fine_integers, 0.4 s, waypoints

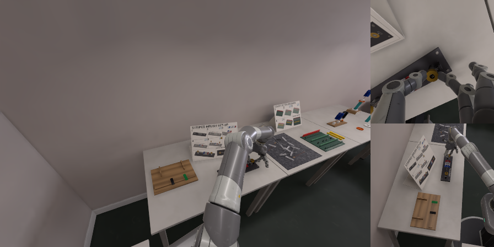R 369 -665 69, 1 -1 -100, -67 -74 0, 22, tips 0 -24 175, 30 95 176, 0 21 178, -30 97 176. Camera 20 116 850, 75 -38 -55, -45 -89 0
36875,-66465,6863,29273,-11326,123,2195,0,-2401,17541,3034,9492,17593,0,2124,17771,-3035,9748,17561

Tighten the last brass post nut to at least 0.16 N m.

36836,-66354,7038,24046,-20162,69,743,0,-92,16573,3034,9475,17599,0,-1319,16141,-3034,9711,17579
